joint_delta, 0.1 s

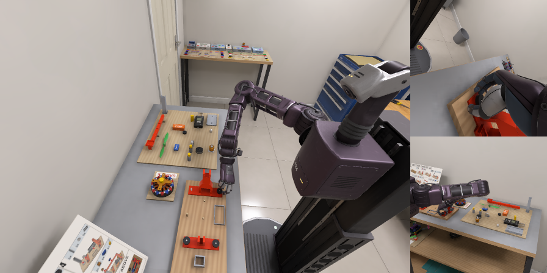R joints 94 48 -124 125 86 -23 -46, 367 -49 896, 29 11 -95, -34 94 0, 28, tips 14 20 104, 19 60 105, 5 62 106, -8 34 55, -18 33 50. Torso joints 684. Base. Camera 441 433 1614, 3 -75 -66, -100 -7 4

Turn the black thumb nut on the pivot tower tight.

R494475518445583494426499t499499500i500500500m500497500r500500500l500500500 B500500500
